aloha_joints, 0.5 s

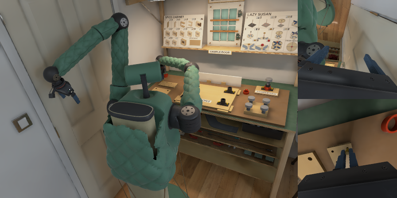R joints 99 -10 -106 50 -72 83 -26, 900 287 69, 0 0 -100, 99 -12 0, 12. L joints 157 -3 24 134 20 84 13, -119 427 426, 32 12 -94, 6 99 15, 110. Torso joints 573. Base. Camera -825 -530 991, 74 44 -51, 43 -89 -14
[2.748, -0.061, 0.413, 2.344, 0.345, 1.466, 0.221, 1.00, 1.729, -0.174, -1.848, 0.864, -1.259, 1.441, -0.453, 0.11, 0.573, 0.000, 0.000, 0.000]

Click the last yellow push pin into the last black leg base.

[2.748, -0.060, 0.413, 2.346, 0.345, 1.464, 0.220, 1.00, 1.826, 0.016, -1.842, 1.211, -1.240, 1.417, -0.315, 0.00, 0.574, 0.000, 0.000, 0.000]
